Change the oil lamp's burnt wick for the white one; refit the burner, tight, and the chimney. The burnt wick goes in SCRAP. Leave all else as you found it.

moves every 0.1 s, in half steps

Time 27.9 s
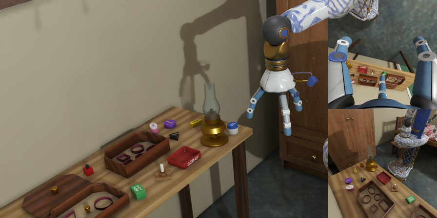C526 R561657532501600500417501444142t500418647i571541647m429541647e636586561

hold
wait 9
B502500500
B506502500
B513503500
B520505500
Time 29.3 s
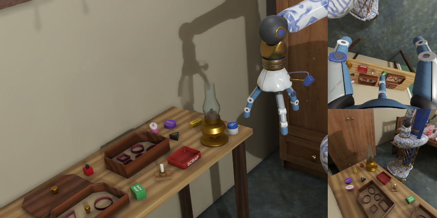C526 R559657534501600500417501444142t500418647i571541647m429541647e634586563

B526506500
B532508500
B537509500
B541510500
B544510500
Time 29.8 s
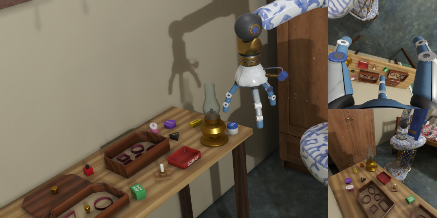C526 R544657547501600500417501444142t500418647i571541647m429541647e621586575

B547511500
B549512499
B550512499
B549512500
B549511500
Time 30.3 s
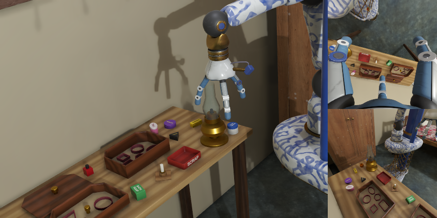C526 R524657566501600500417501444142t500418647i571541647m429541647e601586593

B547511500
B545511500
B541510500
B536508500
B531507500
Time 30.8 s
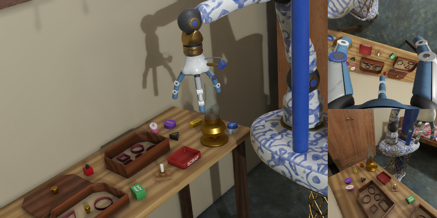C526 R507657581501600500417501444142t500418647i571541647m429541647e584586609

B526506500
B520505500
B514504500
B507502500
hold
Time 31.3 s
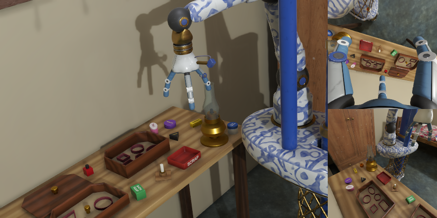C526 R501657587501600500417501444142t500418647i571541647m429541647e576586616

hold
R503500511t500503500i497499500m503499500
R505504526499504502500t500509500i493496500m507496500
R513506551499516502500t500512500i490494500m510494500
R520508572500530500500t500510500i491494500m509494500
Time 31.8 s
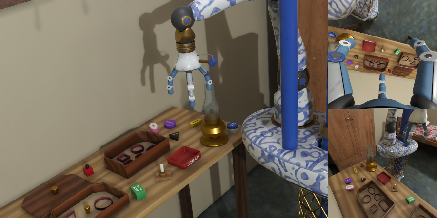C526 R503658594500600500413500451127t500429647i562536647m438536647e579585618

R520510586500548500500t500507500i491495500m509495500
R523512591500562500500t500506500i491495500m509495500
R525514594500568500500t500505500i491495500m509495500
R524514595500570500500t500506500i491495500m509495500
R522514595501570498500t500507500i491495500m509495500
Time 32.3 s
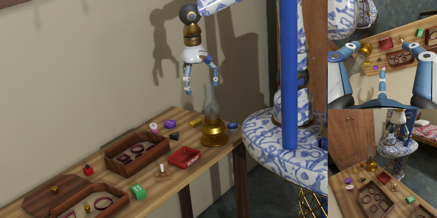C526 R510662619499600499400499508101t500438647i549528647m451528647e589584624

R522514595501570498500t500508500i491494500m509494500
R524514595502570499500t500508500i490494500m510494500
R526514596502568501500t500508500i490494500m510494500
R525514594502568501500t500508500i490494500m510494500
R523516593500570500500t500508500i495498500m505498500
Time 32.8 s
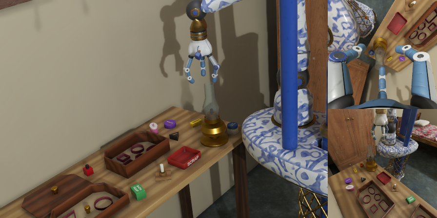C526 R516666644500600499425500567071t500451647i535520647m465520647e594584626

R523518593500570500500t500510500i496498500m504498500
R523520593502566499500t500504499i498499499m502499499
R522520589502552499500t500506498i489494497m511494497
R519520577502538501500t500502500i499499500m501499500
R514518556502522501500t500504500
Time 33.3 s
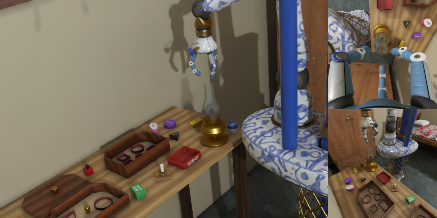C526 R522671667500600499466500594056t500459646i529517646m471517646e590584628

R510516532t500500501i502501501m498501501
R503508513t500507498i491495497m509495497
Rt500503500i501501500m499501500
hold
R501500498500500500500t500499501
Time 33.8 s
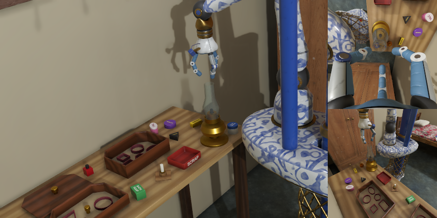C526 R523673669500600500467500594055t500464646i530518646m470518646e588584628

R501502498
R500506494
R499516487
R498534483
R499550481
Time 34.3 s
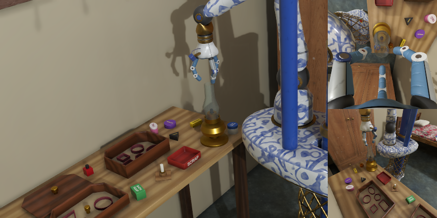C526 R523678666500600500467500594057t500463646i532519647m468519647e587584628

R499558489
R499558496
R500546500
R500530500
hold
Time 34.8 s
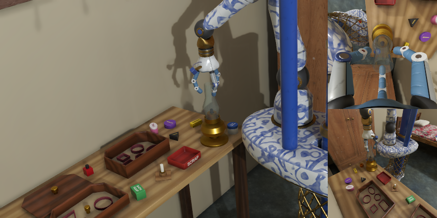C526 R522690665500600500467500594057t500463646i532519647m468519647e581585629

hold
R500500500
hold
Rt500502500i498498500m502498500
Rt500505500i496497500m504497500
hold
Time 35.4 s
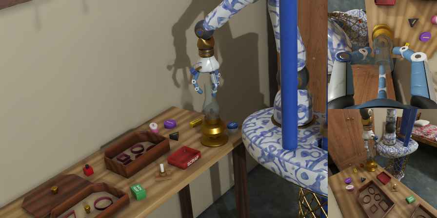C526 R522690665500600500467500594054t500465646i530517647m470517647e581585629

Rt500504500i496498500m504498500
Rt500504500i496498500m504498500
Rt500504500i496498500m504498500
Rt500504500i496498500m504498500
Rt500504500i496498500m501500500
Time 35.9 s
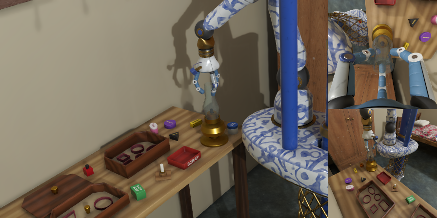C526 R522690665500600500467500594041t500472646i525514647m475515647e581585629

Rt500504500i499500500
Rt500499500i499499499m501499499
Rt500508497i488493495m513492495
Rt500517492i477487488m524486488
R502498501t500523489i470483483m530483483
R502492501
R500482500
R500472500
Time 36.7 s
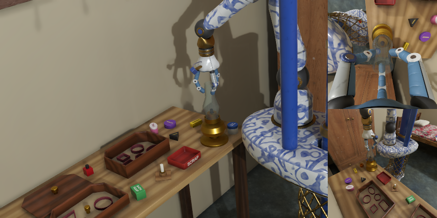C526 R522689666500600500467500594036t500475646i523512646m476513646e582584629

R500462500
R500448500
R500440500
R501448498
R500466500
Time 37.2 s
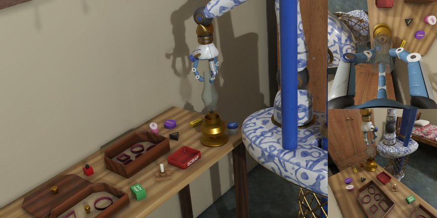C526 R523676665500600500467500594036t500475645i523512646m476513646e589584628

R500484500
hold
hold
hold
Ri471485484m530485484
R499498502
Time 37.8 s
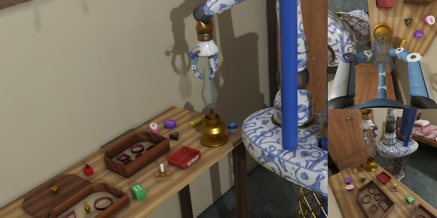C526 R523674665500600500467500594036t500475645i523513646m476513646e589584628

R489496510500502500500
R476496519500506500500
R455500536500522500500
R437508551500538500500e413514508
R425530563500554500500e390526510
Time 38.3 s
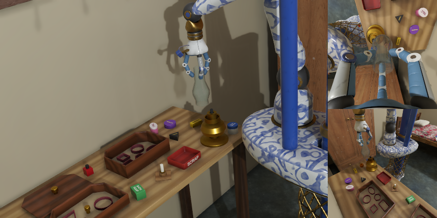C526 R512675674501600499487501599036t500475645i523513646m477513646e577585629

R421556562500566500500
R434584553501572502500
R452604541501570502500
R473614524501560502500
R486614513501546502500
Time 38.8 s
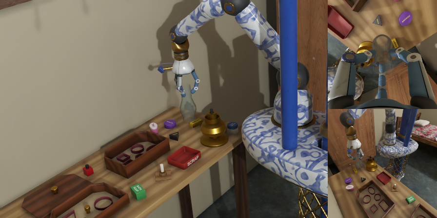C526 R498701685501600499544500590036t500475645i523513646m477513646e549597634

R495596505501526502500
R500574500
R502550499
R502530499
R500512500
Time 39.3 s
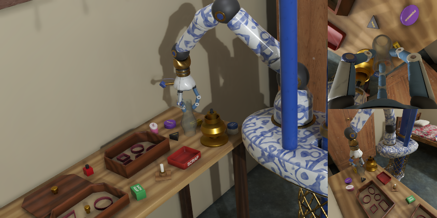C526 R498716686500600500551500586036t500475645i523513646m477513646e541604637

hold
Ri470486483m529485483
hold
Rt500516493i477489488m523488488
Rt500506498i492496497m508496497
Rt500499500i501500500m500500501
R502500501t500499500m499500500
Rt500498500i501501500m499501500
R501498498t500498500i501501500m498501500
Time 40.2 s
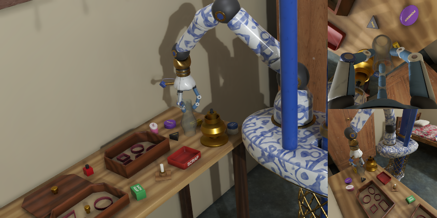C526 R498715686500600500551500586041t500472646i525514646m474514647e541604637

R501494498t500494500i505503500m495503500
R500484500t500493500i505504500m495503500
R500470500t500495501i504503500
R500450500m499501500
R502436499500502500500
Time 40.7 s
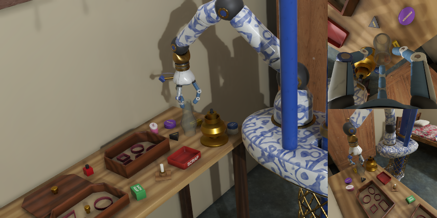C526 R498707686499600500551500586053t500465647i530517647m470517647e544601636

R510444492500512500500
R523462483501524498500
R534480474498544499500
R542492466498562499500
R547500463500572500500e528480464
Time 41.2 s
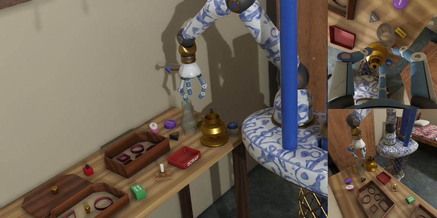C526 R506700679499600500579501561053t500465647i530517647m470517647e553595630

R548506461500574500500
R548510461500574500500
R547512463499574498500
R547514463499572498500
R545516464500566500500
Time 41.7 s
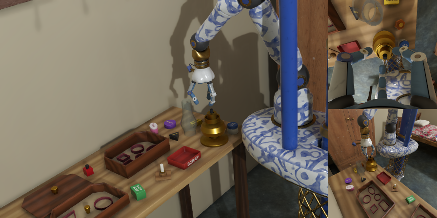C526 R518703669500600500600500498053t500465647i530517647m470517647e561590622

R536518472500546500500
R524516481498524499500
R510510492
hold
R500500500501500498500
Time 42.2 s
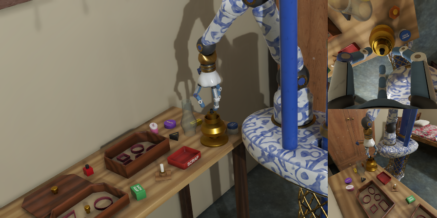C526 R523706666500600500598500481053t500465647i530517647m470517647e564589621

hold
hold
R500508500
R498518499
R498532501
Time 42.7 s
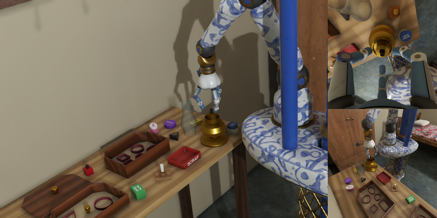C526 R522709666500600500598500481053t500465647i530517647m470517647e562590621

R499540502
R500536500
R500524500
R500510500
R502502501
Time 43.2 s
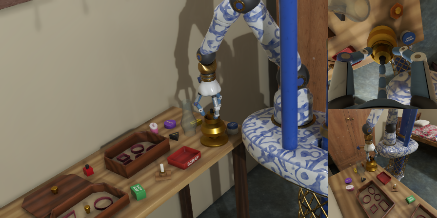C526 R522716666500600500598499481053t500465647i530517647m470517647e555593622

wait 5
R498498501
hold
R500500500
hold
hold
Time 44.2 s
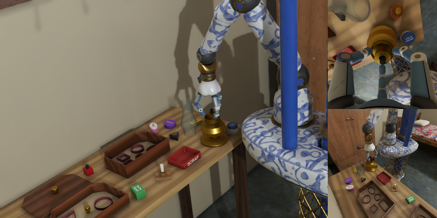C526 R522715666500600500598500481053t500465647i530517647m470517647e555593622

Rt500505500i496498500m505498500
hold
Rt500506500i496498500m505497500
Rt500506500i496498500m504497500
Rt500505500i496498500m504497500
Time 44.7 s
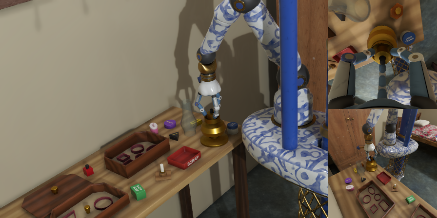C526 R522715666500600500598500481040t500473647i525515646m476514647e555593622

Rt500506500i496498500m504497500
Rt500501500i496498500m505497500
Ri496498500m501500500
Rt500507498i494496498m507496497
Rt500517493i483490492m518490491
Rt500520491i479488489m522487488
Rt500518492
R502500501500498500500t500519491i477487487m523486487
